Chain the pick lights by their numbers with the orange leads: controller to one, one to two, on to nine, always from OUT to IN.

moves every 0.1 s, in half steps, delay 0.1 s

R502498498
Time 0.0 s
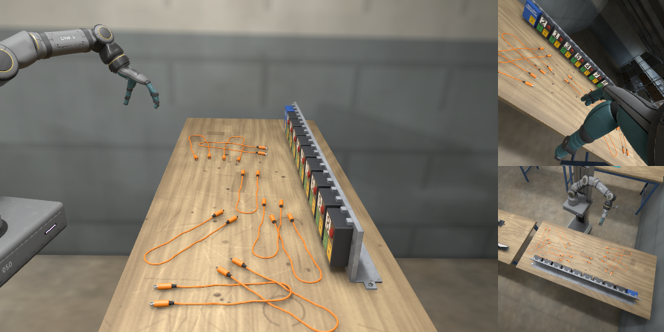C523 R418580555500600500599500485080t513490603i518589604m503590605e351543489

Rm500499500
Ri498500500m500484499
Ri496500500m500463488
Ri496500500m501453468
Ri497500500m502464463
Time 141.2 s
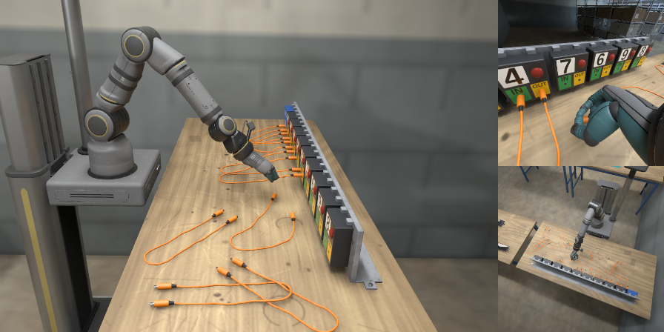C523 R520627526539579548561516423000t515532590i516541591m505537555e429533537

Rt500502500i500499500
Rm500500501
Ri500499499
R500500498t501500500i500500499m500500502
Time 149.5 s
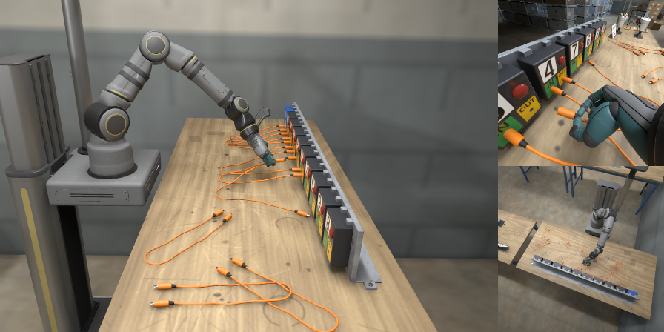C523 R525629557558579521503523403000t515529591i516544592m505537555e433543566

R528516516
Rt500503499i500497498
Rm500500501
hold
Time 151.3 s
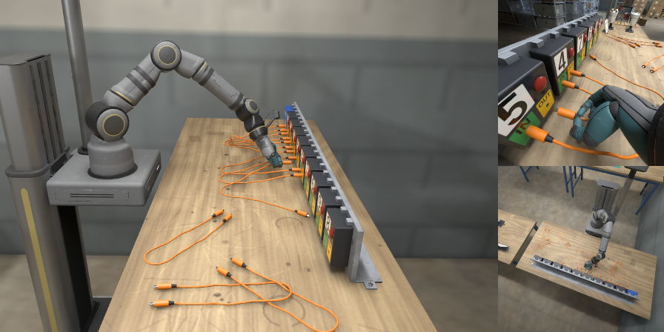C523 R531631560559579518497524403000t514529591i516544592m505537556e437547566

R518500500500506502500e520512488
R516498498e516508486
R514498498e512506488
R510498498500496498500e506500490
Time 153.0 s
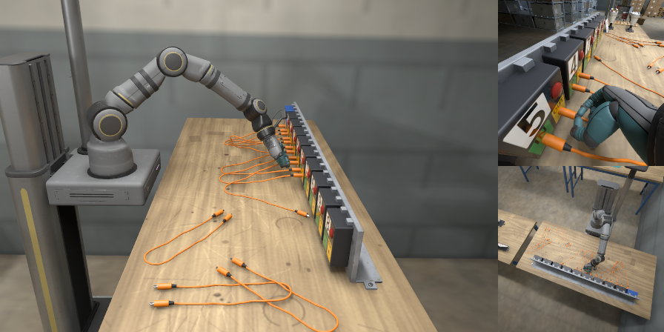C523 R536631560559578518497524403000t514529590i516544592m505537555e442549562

R500498498
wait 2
R500498498t501503499i500498498
R498494498t500496501i499507500m500499502
R484480498t500490501i498516500m500499504
R464462496t500488501i498519500m500500503
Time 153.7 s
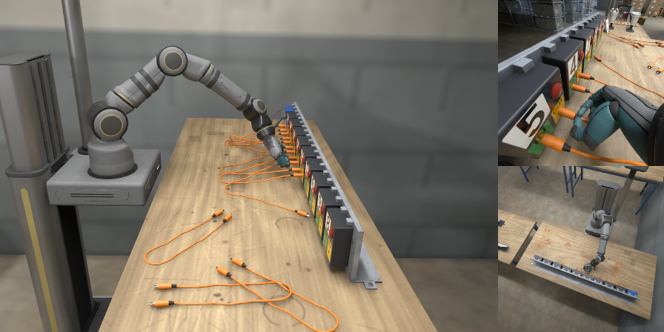C523 R536630560559578518497524403002t514527591i515547592m505537556e441548562

R432442497t499489501m500500502
R402430497t499494500m500500504
R384422497t500497499
R380422495
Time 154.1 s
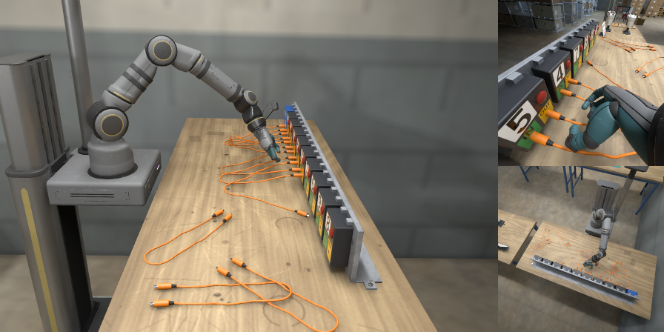C523 R523620559560578518497524403022t513515592i514564592m505536561e427535558

R400434495
R426452497
R460474498
hold
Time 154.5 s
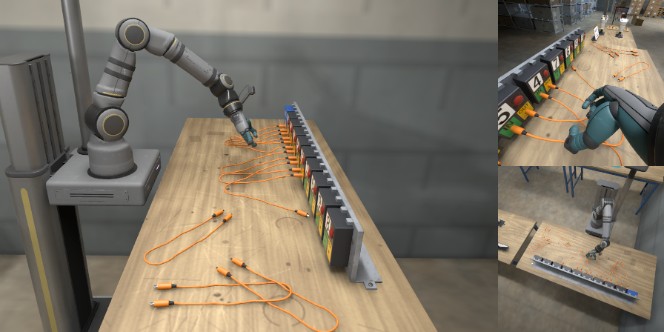C523 R506609559560578518497524403022t514515591i514564592m505536562e414528550

hold
R500500498
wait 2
R506496498502498498500
R518490496502498492500
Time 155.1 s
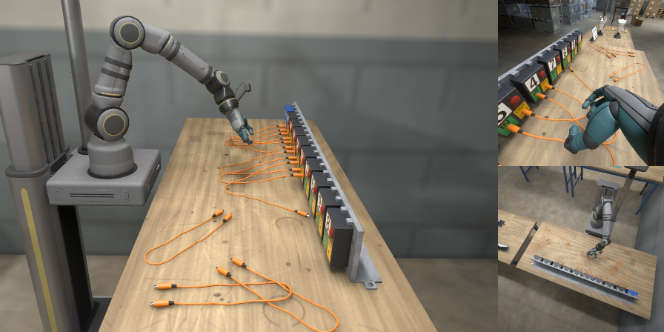C523 R505609559559578518497524403023t514515591i514564592m505536562e414528550

R536480494502498482500
R556466493504496472500
R572454495506494464500
R586440495510490456500
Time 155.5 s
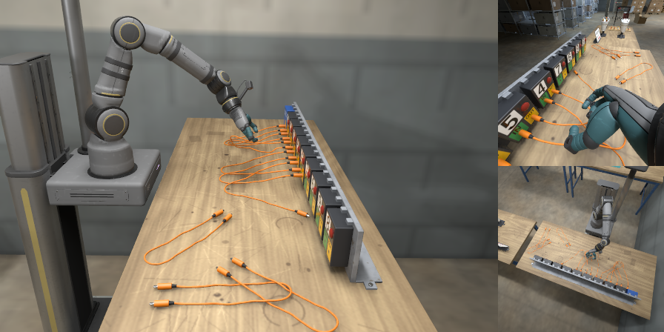C523 R512604558568571520502526403023t514515591i514564592m505536562e415528550

R594432499512484452500
R598424505516478450500
R594422511518472454500
R586424515520468460500
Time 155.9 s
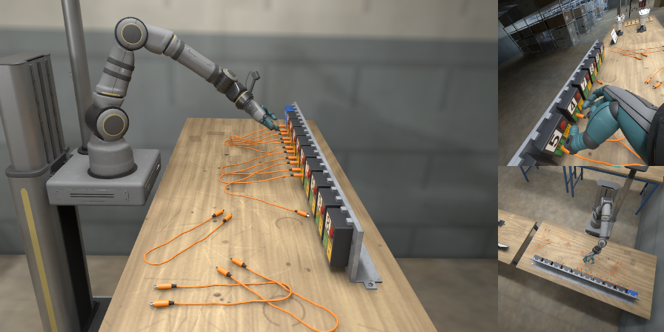C523 R530591559582547533520530407023t514515591i514564592m505536562e417529551

R574434517520462470500
R560452517518460482500
R544474510516460498500
R528498494510464514500e526510488
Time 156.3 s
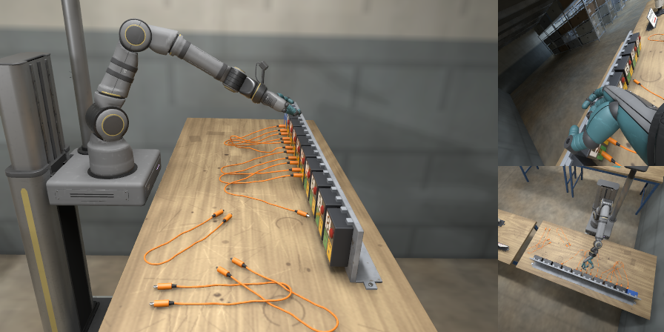C523 R542580563578528555545535418023t514515591i514564592m505536562e421530550

R514520476506472530500e526510492
R500542452502486544500e526512494
R489556426499506556500e530514494
R481562402495526562500e532516498
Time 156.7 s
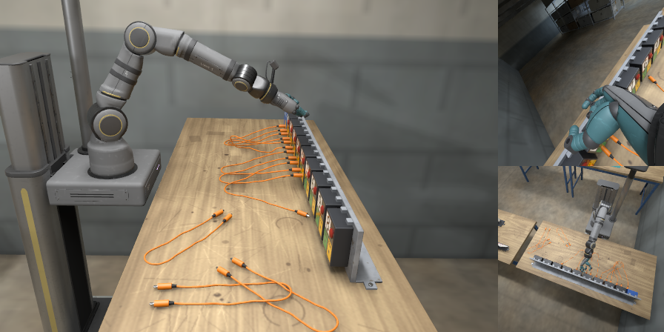C523 R544585559563539567549547427023t514515591i514564592m505536562e426532549

R477554382487544560500e532518502
R471542368481558554500e532520502
R467524358474568544500e530520502
R465504354468574532500e528520502
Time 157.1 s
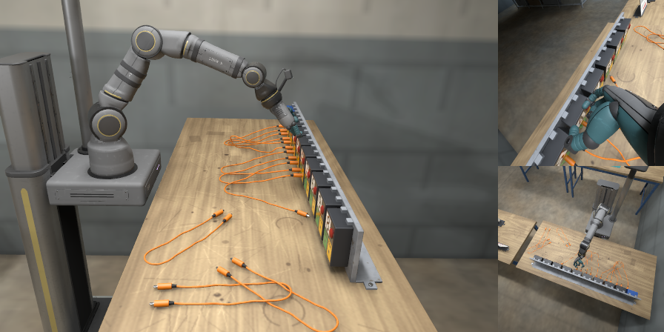C523 R539595538560565547509552415023t514515591i514564592m505536562e431536549

R463486358464574522500e526518504
R463472372462570512500e522516504
R465464388462562504500e518514502
R469460408464552500500e516514502
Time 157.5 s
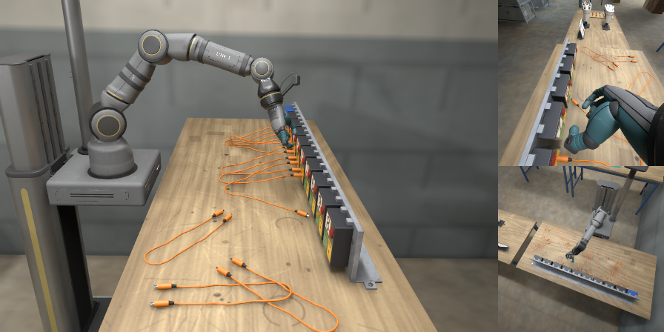C523 R533593512562579504464532412023t514515591i514564592m505536562e435538549

R475462430470542498500e512512502
R482470452478530496500e510508502
R490482472488518496500
R496492488494508498500
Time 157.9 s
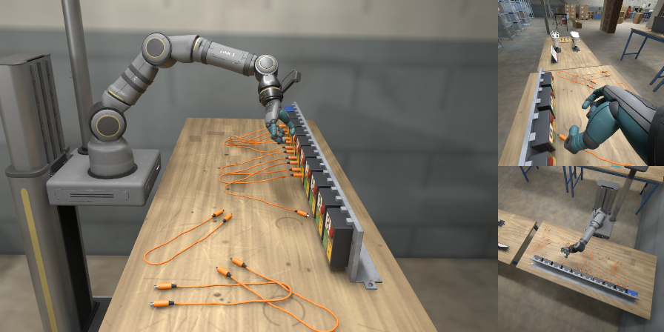C523 R528587499560576476444518419023t514515591i514564592m505536562e437540549

hold
hold
hold
hold
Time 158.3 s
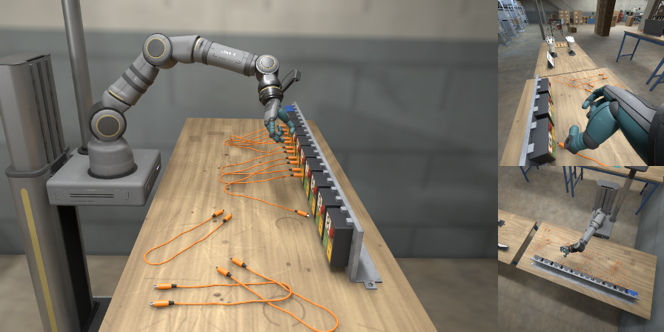C523 R528586498560575473442517420023t514515591i514564592m505536562e437540549

hold
hold
R498500500
hold
hold
R500500498
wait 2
R502514498
R504536498
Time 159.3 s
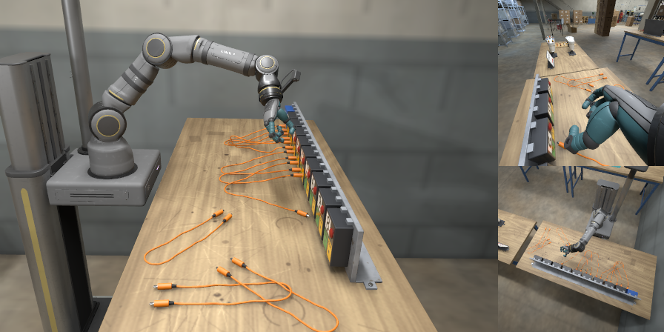C523 R528587498560575473442517420023t514515591i514564592m505536562e437540549

R508562498
R510580500
R510592500
R510598500
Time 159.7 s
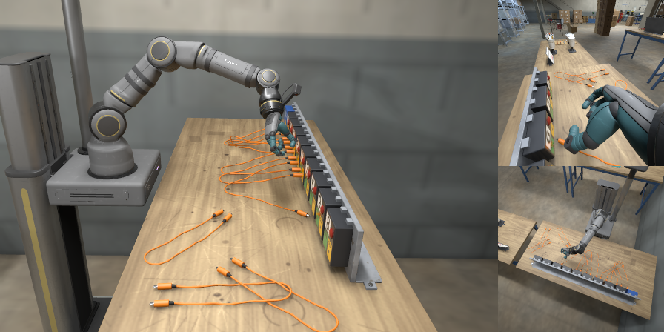C523 R530600498560575473442517420023t514515591i514564592m505536562e441544551

R510600498
R512598498
R512598500
R510596500
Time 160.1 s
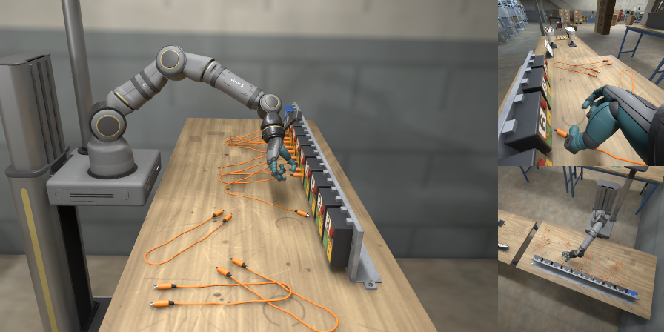C523 R532618498560575473442517420023t514515591i514564592m505536562e447551553

R508584500
R508568498
R504542498
R502522498
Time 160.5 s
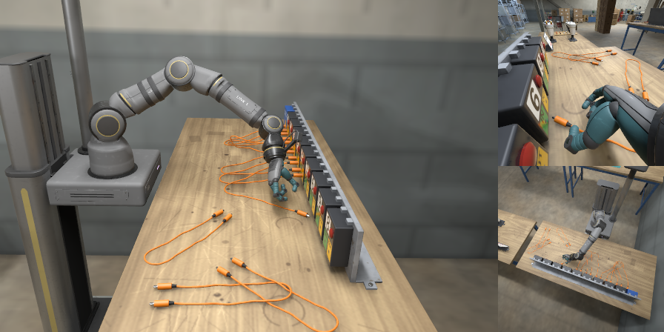C523 R533631498560575473442517420023t514515591i514564592m505536562e451558554

hold
hold
hold
R516508488494480494500t500504500i500496500
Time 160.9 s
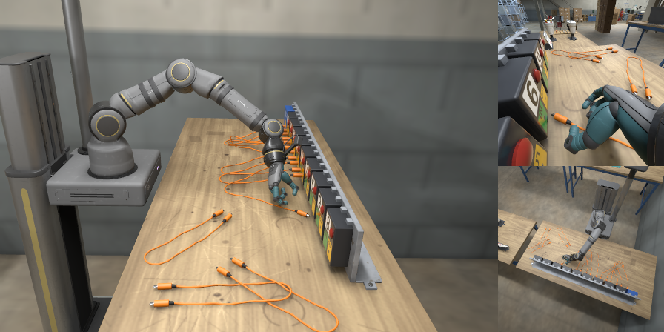C523 R533632498560575473442517420023t514515591i514564592m505536562e452558554

R532520476490462488500t500505500i500495500
R544536468486448484500t500505500i500495500
R544540468486448484500i501495500e516542518
R530540478490462488500i501495500e514544520
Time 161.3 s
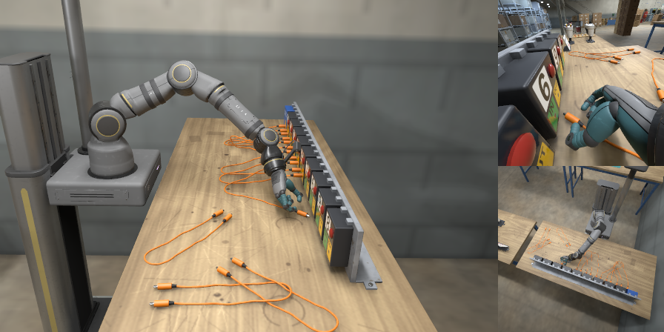C523 R540637494571569485466515407015t514520591i514558592m505536562e453562555

R514530490496480494500t501502500i501495500e510536518
R504518496t501502500i501495500
Rt500503500i500495500
Rt500503500i500495500
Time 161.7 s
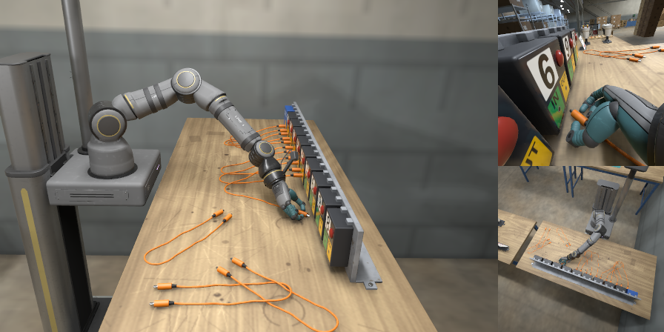C523 R542640492574567490475513404009t515522591i515552592m505536562e454567557

Rt500504500i500495500
Rt500504500i500495500
Rt500499499i500499499
Rt500501498i500498498m500501500
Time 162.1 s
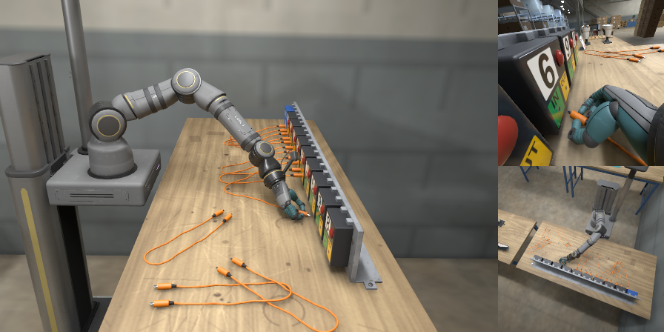C523 R542640492574567490475513404005t514525591i515549592m505536562e454567557

Rt500504498i501496497m500500498
Rt501506497i501495497m500500497
Rt501505498
Rt501506498i501494498m500500497
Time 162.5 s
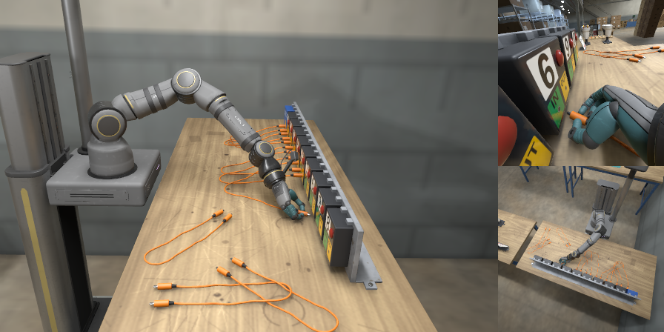C523 R542640492574567490475513404003t515526590i515548591m505536560e455567557

R498504500
R482498500m500500497
R462494500
R442492499m500500497e476484542
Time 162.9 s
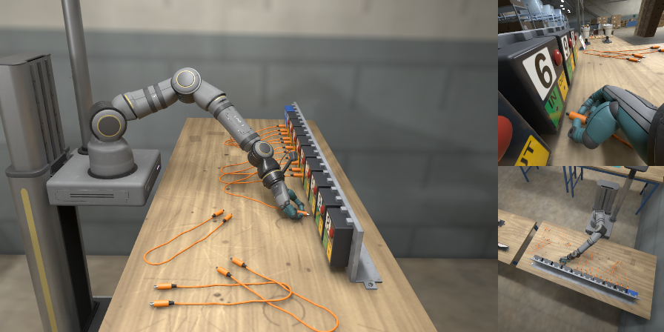C523 R539640492574567490475514404003t515526590i515547592m505537557e453565559

R432490495t500503499i501496498e474484546
R438488481500496500500t500502500i501498499e480484528
R454488460500494500500m500501500e492480496
R483490440500490500500i500497498
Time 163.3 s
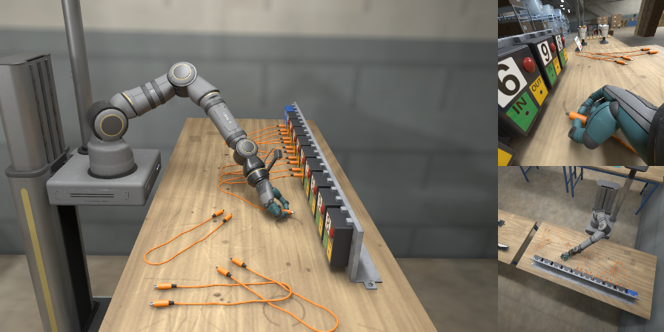C523 R528638490574566492477514404003t515526590i516547592m505537555e450562564

R505496432500488500500t500502499m500500501
R513510448500490500500
R508522472500494500500
R502520492
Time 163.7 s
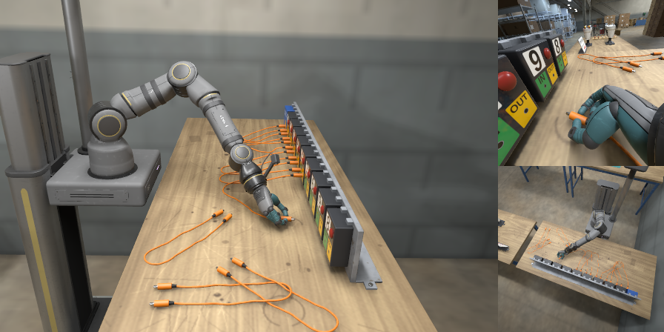C523 R529639481574567496483514402003t515526590i515547592m505537555e453562556

R500510498
Rm500500501
Rt500503499
Rt500504499i501496498m500501499
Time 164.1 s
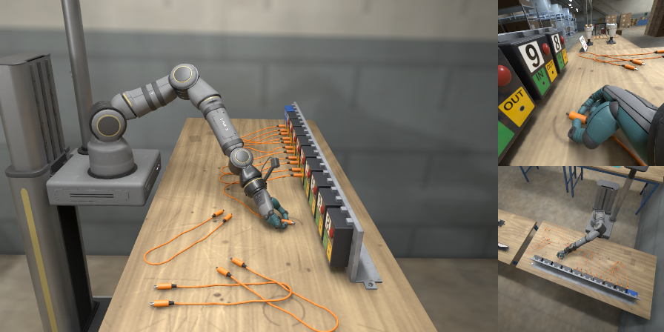C523 R529640480575566496483514402003t515526590i515547592m505537556e453563556

Rt500503499i501497498
R500500500t500501500i500499500m500500499
R500492500t500499500i500501500m500499501
R498470500t500498500
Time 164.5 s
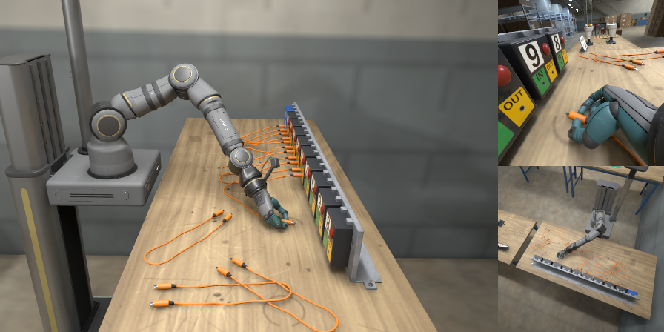C523 R529640480575567496483514402004t515525590i516548592m505537555e453562556

R492444498t500498500i500502500
R466414498t499497500i499503500
R436396497t499493500i499510500m500500503
R412388497t498489501i498514500m500500505
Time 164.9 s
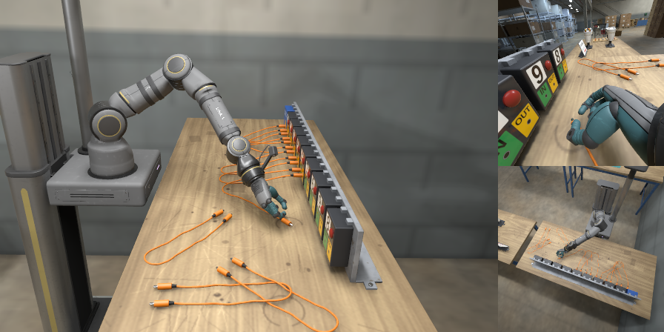C523 R524627480575566496483513402010t515521590i515552592m505536556e446551555

R406392497t499492501m500500505
R418412499t499497500
R440438499m500500502
R466466498
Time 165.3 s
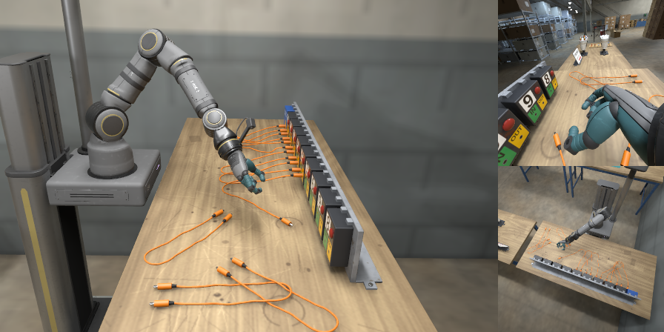C523 R509610480575566496483514402023t514514591i513563592m505536561e430536555

hold
hold
hold
hold
R504500500500502502500
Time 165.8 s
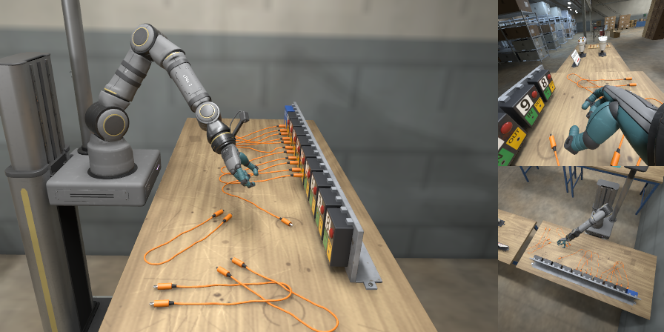C523 R508608480575567496483514402022t513515591i513563592m505536562e428535555

R512504500500508506500
R524510500500518512500e524514498
R534518504498528518500e536522494
R540524508498538520500e546530490
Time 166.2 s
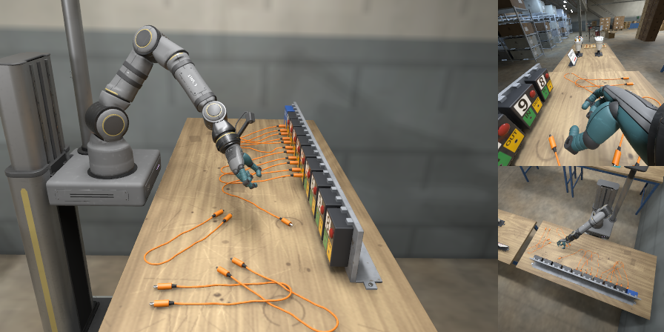C523 R511610480570571490473512404022t513515591i513563592m505536562e431537555

R538530516498544520500e554536485
R532532524500550520500e556540479
R522532530500550518500e552540476
R512526532502548516500e546538474
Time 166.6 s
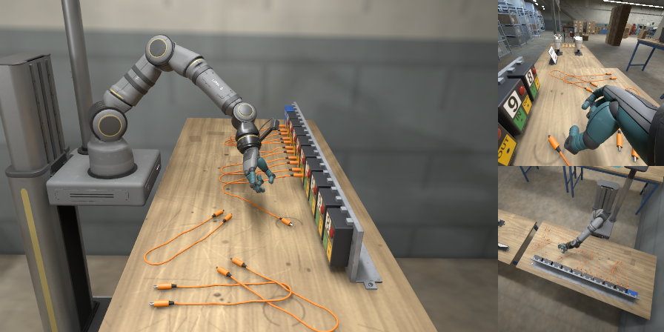C523 R516616483555579471446507416022t513515591i513563592m505536562e441544552

R504520528502542512500e536532476
R500514522502532508500e526524480
R498508512e514514488
R498502506500508502500e506506494
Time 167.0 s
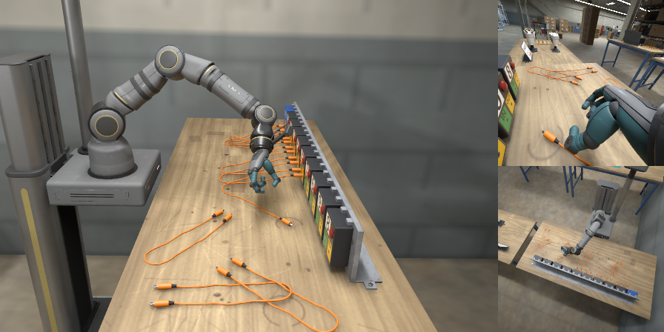C523 R517619487543582461429504430022t513515591i513563592m505536562e446548548

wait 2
R500500498
hold
R504512498
R514536498
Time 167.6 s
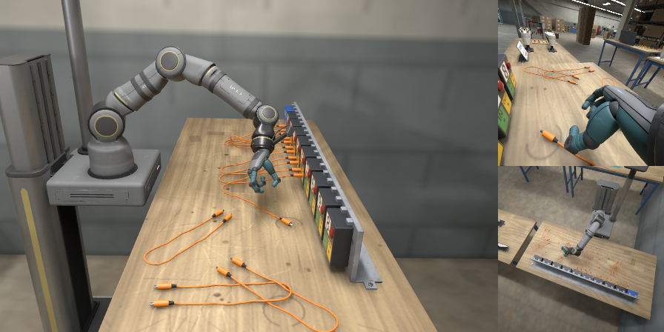C523 R516619487542582461428504430022t513515591i513563592m505536562e447549548

R522556498500498500500
R528566500
R522556500
R514534500
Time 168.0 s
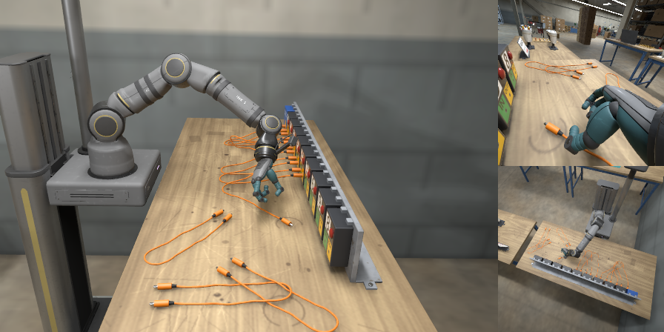C523 R520629487542582461429503430022t513515591i513563592m505536562e452556547

hold
hold
hold
hold
hold
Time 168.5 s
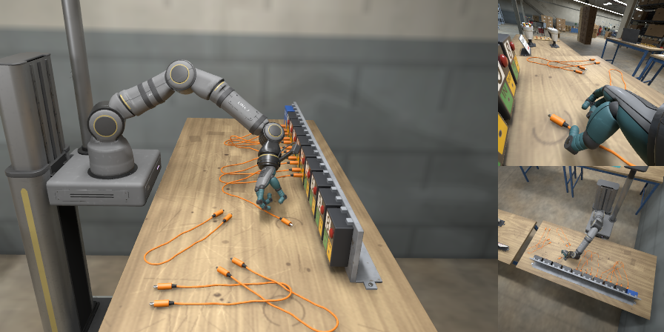C523 R521631487542582461429503430022t513515591i513563592m505536562e453558547

R504506496500502500500t500502500i500497500
R508514494502504500500t501505500i501495500
R514524490502506500500i501495500
R518530490500506500500t501504500i501495500
R518534490i500495500
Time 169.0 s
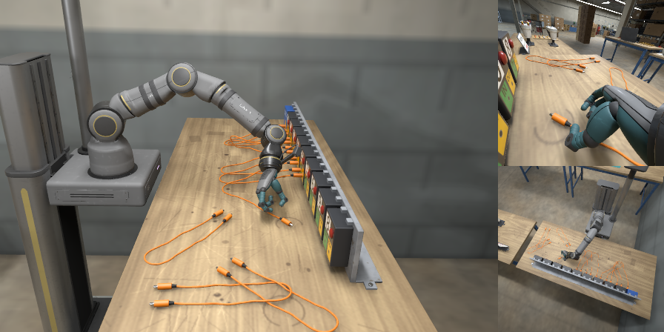C523 R523634486541582461427504432016t514519591i514559592m505536562e455562546

R514534490500504500500t500502500i500495500
R508530494t500502500i501495500
R504522496t500503500i501495500
R502514498t500504500i500495500
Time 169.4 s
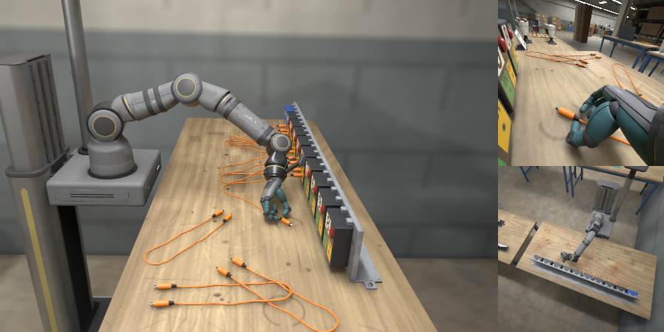C523 R525640485540582459426504433010t514522591i515553592m505536562e458568544

Rt500504500i500495500
Rt500504500i500495500
Rt500504499i500495500
Ri501495500
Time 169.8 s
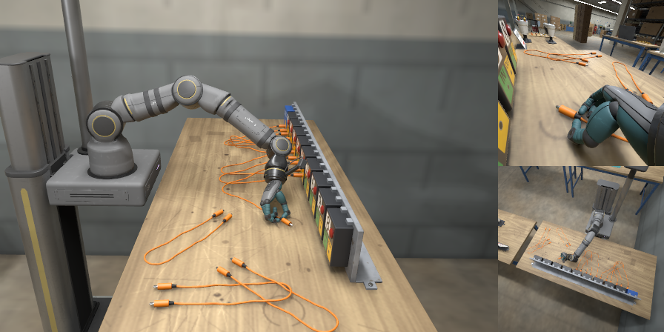C523 R525641484540582459426504433003t515526591i515547591m505536562e458568544

Rt500503500
Rt500499500i500501500
Rt500502499i500498499m500500499
Rt500503499i500497499m500500498
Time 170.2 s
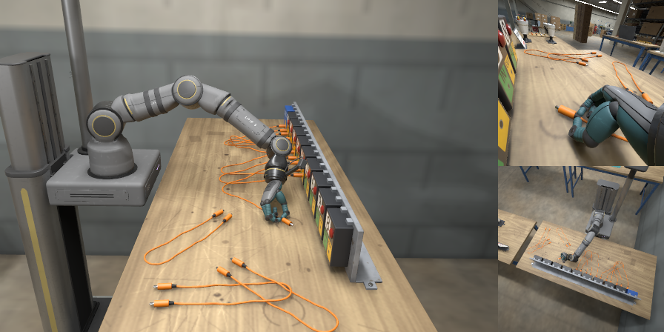C523 R525641484541582459426504433000t515528590i516545591m505536562e458568544

R500498500m500500497
R500482500m500500497
R500458502502496500500t500504499i501497499m500500497
R498432504504482498500t500503499
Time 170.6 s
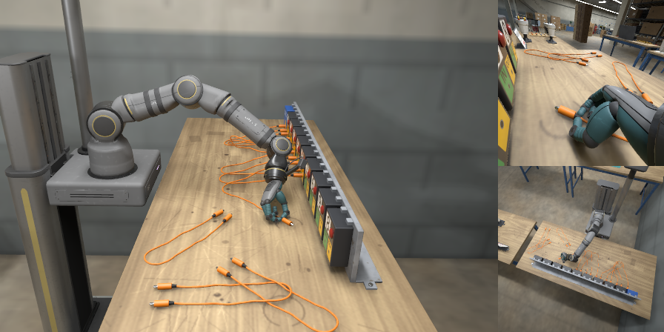C523 R525639484540582460426504433000t515528590i516544591m505536559e457566544

R494418508508464496500m500501498
R490434514512446494500i500497499
R488462522516432492500
R488488528518424492500
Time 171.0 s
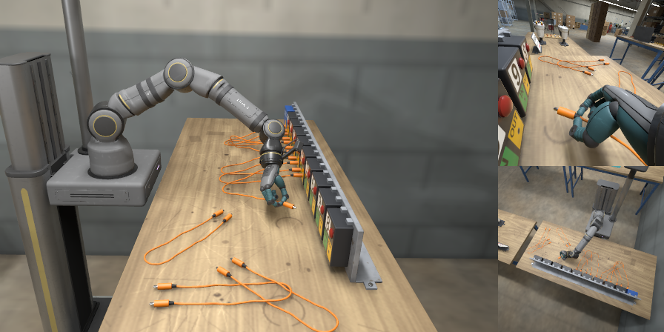C523 R525627487551583475444509418000t515528590i516544592m505537556e447550545

R494500530520424492500
R510512528518434494500
R528520522514448494500
R540524516508466496500t500504499
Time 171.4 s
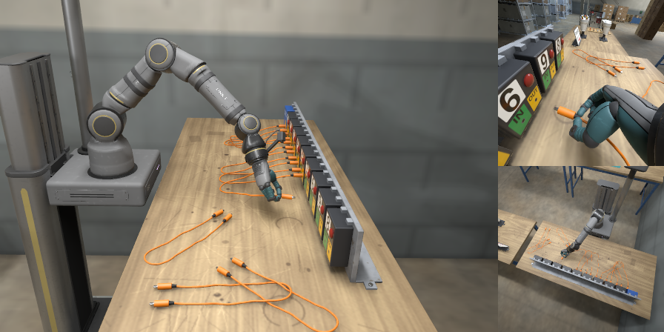C523 R525628493558581508484521404000t515528591i516544592m505537556e440542540

R540522510506482498500i501496498
R528514504
Ri500497498
hold
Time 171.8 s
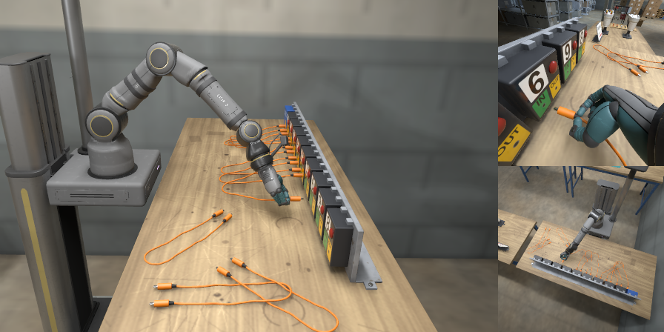C523 R531631495557580518496524403000t514529591i516543592m505537556e443544536

Rm500500501
hold
hold
R512500498498498498500
R522498498498496496500
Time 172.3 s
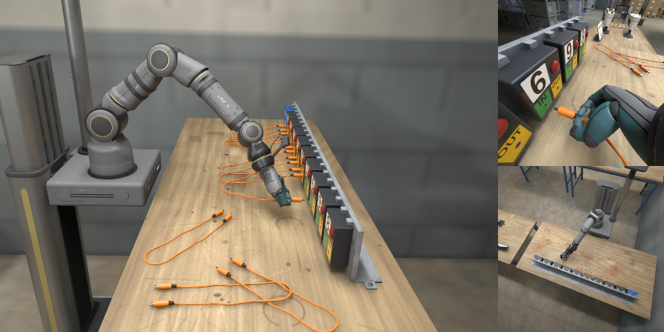C523 R531631495558580518496525403000t514529591i516544592m505537557e443545536

R524498500
R520498500500496498500
R516500500
R514500500500500498500
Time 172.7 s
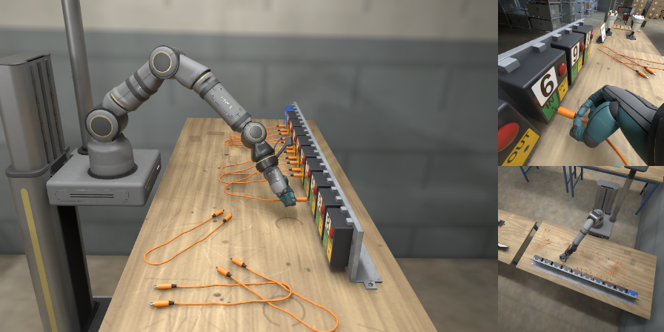C523 R535631495558579518498524403000t514529591i516544592m505537557e445546535

R516500502
R518500504
R522500506
R522500506
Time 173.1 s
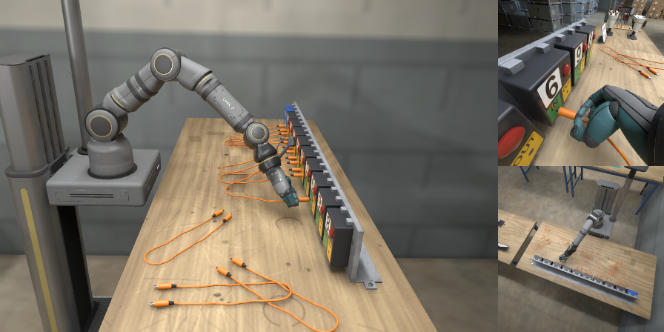C523 R537631495559579518498524403000t513529591i516544592m505537557e446548535

R520498506i501496499
Ri501495499m500500499
R516500506t502504498i501495498
R512500504m500500498
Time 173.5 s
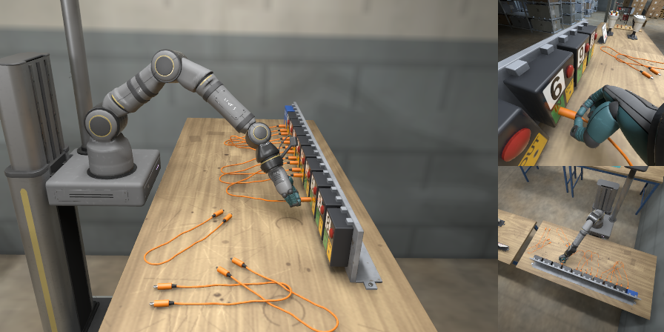C523 R538631495559579518498524403000t514529591i516544591m505537557e447548535

R506500502
R498498498
hold
hold
